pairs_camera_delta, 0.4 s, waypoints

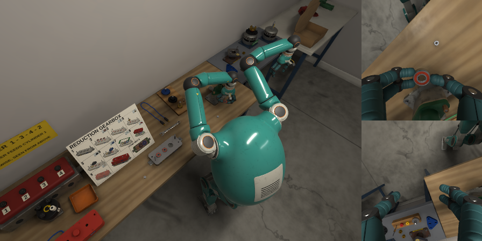R 652 -323 1410, -2 59 81, -90 34 -27, 79, tips 0 -53 146, 12 44 147, -12 44 147. L 309 -127 1462, -2 59 81, -100 -3 0, 25, tips 0 23 129, 12 -20 130, -12 -19 130. Base. Camera 1195, 2 -59 -81

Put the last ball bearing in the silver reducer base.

R: position x=+0 y=+0 z=+0 grip=-31 thumb thumb_x=+0 thumb_y=+14 thumb_z=+0 index index_x=+0 index_y=-19 index_z=+0 middle middle_x=+0 middle_y=-19 middle_z=+0 | L: position x=+0 y=-1 z=-1 rotation rx=-0.1 ry=+0.0 rz=+0.0 grip=-15 thumb thumb_x=+0 thumb_y=-3 thumb_z=-1 index index_x=+0 index_y=+3 index_z=+0 middle middle_x=+0 middle_y=+2 middle_z=+0 | base forward=+0 left=+0 turn_left=+0.0
